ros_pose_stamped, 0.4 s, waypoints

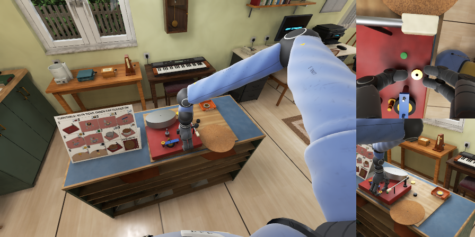R 649 -114 917, 0 0 -100, -98 -20 0, 32, tips 0 -28 158, 15 27 160, -15 27 160. Base. Head -7 46. Camera 138 -15 1687, 69 -8 -72, -12 -99 0
pose: {position: {x: 0.6490, y: -0.1137, z: 0.9174}, orientation: {x: 0.775, y: -0.632, z: 0.002, w: 0.001}}
gripper: {position: 0.0324}
thumb: {thumb_x: 0.0000, thumb_y: -0.0282, thumb_z: 0.1584}
index: {index_x: 0.0152, index_y: 0.0267, index_z: 0.1598}
middle: {middle_x: -0.0152, middle_y: 0.0268, middle_z: 0.1598}
base: {forward: 0.0000, left: 0.0000, turn_left: 0.000}
head: {pan: -0.118, tilt: 0.799}

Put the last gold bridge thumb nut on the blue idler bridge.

pose: {position: {x: 0.6491, y: -0.1138, z: 0.9172}, orientation: {x: 0.775, y: -0.632, z: 0.002, w: 0.001}}
gripper: {position: 0.0237}
thumb: {thumb_x: 0.0000, thumb_y: -0.0243, thumb_z: 0.1585}
index: {index_x: 0.0152, index_y: 0.0217, index_z: 0.1597}
middle: {middle_x: -0.0152, middle_y: 0.0218, middle_z: 0.1598}
base: {forward: -0.0001, left: 0.0002, turn_left: 0.000}
